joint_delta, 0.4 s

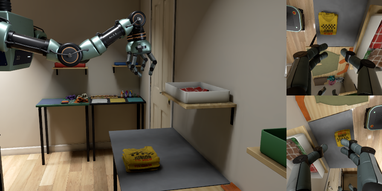R joints 68 -10 55 -2 -113 -166, 696 -130 1307, 17 7 -98, -98 10 -16, 30, tips 0 -24 145, 12 23 147, -12 23 147. L joints 66 -15 59 -5 -114 -162, 681 90 1308, 17 -7 -98, 98 13 16, 30, tips 0 24 146, 12 -23 147, -12 -23 147. Torso joints 934. Base. Camera 579 -1274 1413, 9 98 -18, 100 -9 1

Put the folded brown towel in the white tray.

R500500501500499500500t500500500i500501501m500500500 L500500501500500500500t500501500i500499500m500499499 B500500500
